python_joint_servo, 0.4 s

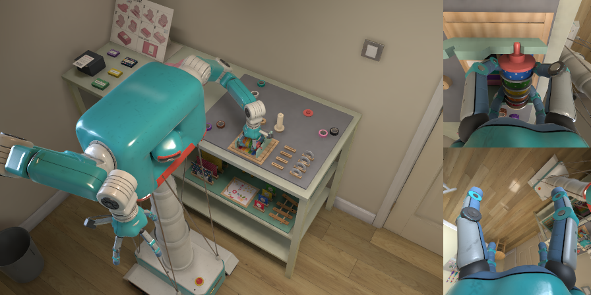R joints 5 146 7 108 -33 83 107, 317 -385 509, 0 0 -100, 0 100 0, 126, tips 0 -73 123, 72 0 123, 0 72 123, -72 0 123. L joints -20 52 -8 131 -134 96 -15, 199 398 59, -7 0 -100, 70 -71 -4, 51, tips 0 32 122, 32 0 122, 0 -33 122, -33 0 122. Torso joints 591. Base. Camera 808 -674 1443, -38 53 -75, 83 55 -3
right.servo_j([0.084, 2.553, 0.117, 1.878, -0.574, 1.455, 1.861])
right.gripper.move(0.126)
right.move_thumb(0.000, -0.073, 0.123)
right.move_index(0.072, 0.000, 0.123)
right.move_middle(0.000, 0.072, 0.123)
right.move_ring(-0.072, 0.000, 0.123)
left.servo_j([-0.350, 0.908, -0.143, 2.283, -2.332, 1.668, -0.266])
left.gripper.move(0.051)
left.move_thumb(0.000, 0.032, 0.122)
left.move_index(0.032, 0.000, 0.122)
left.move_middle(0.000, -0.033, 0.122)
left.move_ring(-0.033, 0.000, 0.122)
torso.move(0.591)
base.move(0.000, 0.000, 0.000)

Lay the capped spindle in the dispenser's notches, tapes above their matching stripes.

left.servo_j([-0.331, 0.904, -0.158, 2.258, -2.324, 1.678, -0.269])
left.gripper.move(0.036)
left.move_thumb(0.000, 0.000, 0.105)
left.move_index(-0.012, 0.002, 0.093)
left.move_middle(0.003, 0.010, 0.096)
left.move_ring(0.010, 0.002, 0.096)
